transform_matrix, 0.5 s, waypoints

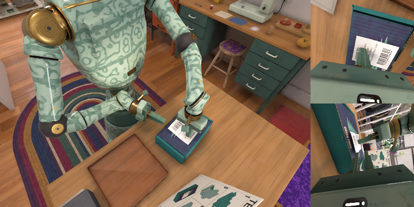R 406 -85 114, 96 22 -16, 16 -1 99, 14. L 527 -49 88, 11 -11 -99, -99 3 -11, 0. Base. Camera 630 -404 746, -39 47 -79, 77 63 0
right matrix: -0.212 0.165 0.963 0.406 0.976 -0.011 0.217 -0.085 0.047 0.986 -0.158 0.114; gripper: 0.014
left matrix: -0.043 -0.994 0.105 0.527 -0.994 0.032 -0.105 -0.049 0.101 -0.109 -0.989 0.088; gripper: 0.000
base: 0.000 0.000 0.000

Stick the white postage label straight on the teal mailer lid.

right matrix: -0.210 0.211 0.955 0.389 0.976 -0.013 0.218 -0.146 0.058 0.977 -0.204 0.139
left matrix: -0.042 -0.994 0.102 0.527 -0.994 0.031 -0.105 -0.049 0.101 -0.106 -0.989 0.084; gripper: 0.001
